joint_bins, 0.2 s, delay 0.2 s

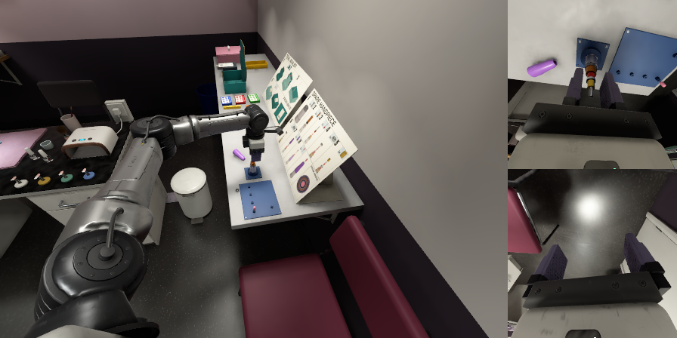R joints 23 62 -32 103 64 -90 26, 443 -438 21, 0 0 -100, 0 -100 0, 94. L joints 53 77 -59 79 83 -84 -15, 459 625 108, 0 0 -100, -27 -96 0, 30. Torso joints 311. Base. Head 65 46. Camera 194 73 662, 30 63 -72, 91 -43 0

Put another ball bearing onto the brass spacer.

128 128 128 128 128 128 128 255 130 136 131 141 132 122 134 82 128 128 128 128 128 128
